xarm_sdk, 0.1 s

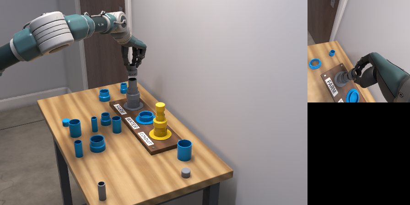R 672 -194 196, -1 0 -100, 97 26 -1, 22, tips 15 28 124, 24 65 126, 6 65 126, -10 43 56, -22 42 51. Base. Camera -139 -1386 796, 54 70 -47, 79 -61 -1
arm.set_servo_cartesian([671.5, -194.2, 196.2, -179.4, -0.3, 105.1])
arm.set_gripper_position(194)
arm.move_thumb(15.0, 27.8, 124.2)
arm.move_index(23.5, 64.5, 125.7)
arm.move_middle(6.0, 64.8, 125.6)
arm.move_ring(-9.7, 43.4, 55.7)
arm.move_little(-22.0, 41.9, 51.1)
base.move(0.0, 0.0, 0.0)

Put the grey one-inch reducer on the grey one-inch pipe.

arm.set_servo_cartesian([670.5, -195.2, 182.5, -179.4, -0.3, 105.1])
arm.set_gripper_position(60)
arm.move_thumb(15.1, 35.9, 122.2)
arm.move_index(22.7, 60.1, 124.6)
arm.move_middle(6.0, 60.5, 124.3)
arm.move_ring(-9.8, 43.6, 55.5)
arm.move_little(-21.7, 41.9, 51.2)
